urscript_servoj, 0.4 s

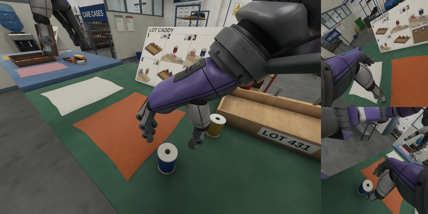R joints 140 41 -65 131 -72 72 -165, 358 -2 104, 0 0 -100, 17 99 0, 63, tips 15 8 125, 21 86 126, 4 86 125, -12 87 122. L joints 155 58 -67 102 87 -104 43, 521 258 229, 0 0 -100, -100 0 0, 96, tips 15 12 123, 21 -106 124, 4 -106 125, -13 -107 122. Torso joints 197. Base. Camera 235 7 268, 80 6 -60, 8 -100 0
servoj([2.4446, 0.7235, -1.1396, 2.2839, -1.2557, 1.2546, -2.8791]) # right
rq_move(87) # right
set_thumb([0.015, 0.008, 0.125]) # right
set_index([0.021, 0.086, 0.126]) # right
set_middle([0.004, 0.086, 0.125]) # right
set_ring([-0.012, 0.087, 0.122]) # right
servoj([2.7120, 1.0060, -1.1748, 1.7803, 1.5101, -1.8123, 0.7457]) # left
rq_move(0) # left
set_thumb([0.015, 0.012, 0.123]) # left
set_index([0.021, -0.106, 0.124]) # left
set_middle([0.004, -0.106, 0.125]) # left
set_ring([-0.013, -0.107, 0.122]) # left
set_torso([0.197])
set_base([0.000, 0.000, 0.0000])

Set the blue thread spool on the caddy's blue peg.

servoj([2.3809, 0.7399, -1.2259, 2.3491, -1.3749, 1.1801, -2.8650]) # right
rq_move(86) # right
set_middle([0.004, 0.087, 0.125]) # right
